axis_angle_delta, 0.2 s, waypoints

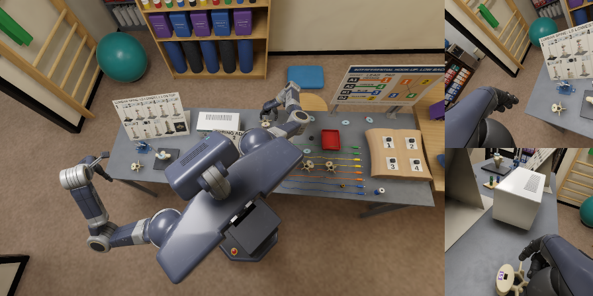R 301 -548 69, -23 30 -93, 80 60 -1, 47, tips 15 4 124, 15 89 125, 6 43 74, -10 41 66, -21 39 59. L 481 290 484, 0 0 -100, -100 0 0, 96, tips 15 12 123, 21 -106 124, 4 -106 125, -13 -107 122, -28 -104 102. Base. Camera -149 33 1305, 38 -18 -91, -67 -73 -14

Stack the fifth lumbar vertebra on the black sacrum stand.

right position: 0.1 1.5 -1.8; gripper: 4.7; thumb: 0.0 0.0 0.0; index: 0.0 -0.1 0.0; middle: 0.0 0.0 0.0; ring: 0.0 0.0 0.0; little: 0.0 0.0 0.0
left position: 0.0 0.1 0.0; rotation: -0.58 -0.81 -0.04 0.1
base: 0.0 0.0 0.0
